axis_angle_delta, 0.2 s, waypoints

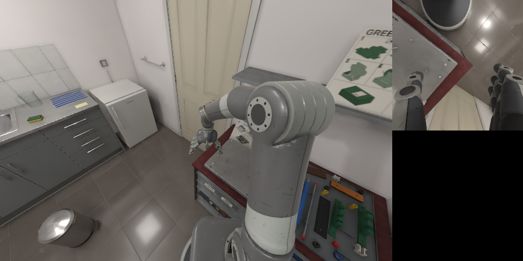R 522 155 250, 0 0 -100, 0 100 0, 152, tips 0 -92 176, 30 90 178, 0 90 178, -30 90 178. Base. Camera 22 165 891, 72 7 -69, 10 -99 0

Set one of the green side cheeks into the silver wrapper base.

position: 0.0 0.1 0.0; rotation: -0.19 -0.95 0.24 0.1
base: 0.0 0.0 -14.3
